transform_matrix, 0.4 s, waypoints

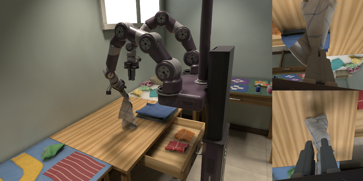R 446 -41 1150, 0 11 -99, -100 -6 0, 16. L 447 60 1061, -2 -55 -83, 96 -24 14, 2. Base. Camera -282 989 1485, 53 -78 -32, -84 -54 -7
right matrix: 0.062 -0.998 -0.002 0.446 -0.992 -0.062 0.107 -0.041 -0.107 -0.005 -0.994 1.150; gripper: 0.016
left matrix: 0.272 0.962 -0.018 0.447 0.799 -0.236 -0.553 0.060 -0.536 0.136 -0.833 1.061; gripper: 0.002
base: 0.000 0.000 0.000

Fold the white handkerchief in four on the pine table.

right matrix: 0.056 -0.998 -0.014 0.449 -0.978 -0.057 0.199 -0.061 -0.199 0.003 -0.980 1.139; gripper: 0.021
left matrix: 0.463 0.886 -0.015 0.448 0.789 -0.420 -0.449 0.067 -0.404 0.196 -0.894 1.079; gripper: 0.004
